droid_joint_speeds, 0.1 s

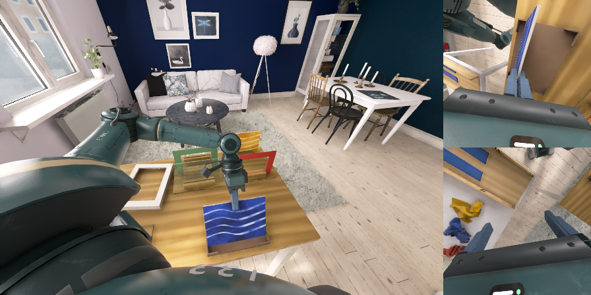R joints -4 112 20 112 -64 95 -152, 350 -389 366, 0 0 -100, 0 100 0, 110. L joints 80 56 -95 114 105 -74 8, 343 166 137, -30 -32 -90, 64 63 -44, 4. Torso joints 449. Base. Head 35 38. Camera 100 49 582, 65 45 -61, 57 -82 0

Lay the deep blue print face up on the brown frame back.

[-0.01, 0.00, 0.00, -0.01, 0.00, 0.00, -0.01, 0.00, -0.02, -0.05, 0.00, -0.04, -0.02, 0.02, 0.01, 1.00, 0.000, 0.000, 0.000, 0.00, 0.00, 0.00]
